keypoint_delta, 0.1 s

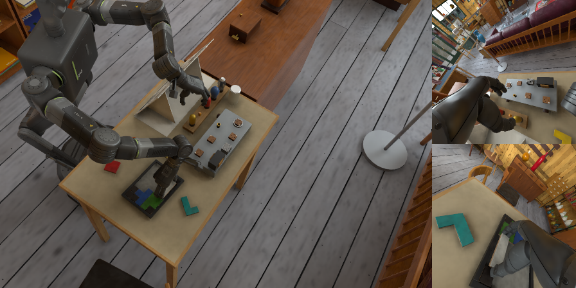R -52 1457 625, 0 100 0, -60 -1 -80, 79, tips 14 -2 125, 23 92 125, 7 92 126, -10 43 56, -22 42 51. L 35 1183 872, 0 100 0, -99 0 -14, 61, tips 15 -9 124, 24 -85 125, 6 -85 126, -10 -41 66, -21 -39 59. Base. Camera 1495, 9 86 50, 99 -10 0

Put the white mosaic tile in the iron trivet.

R499501501494501485511501509t501511501i499496501m500495500r500500500l501499501 L500500500495500500504500501t500500500i500500500m500500500r500500500l500500500 B500500500
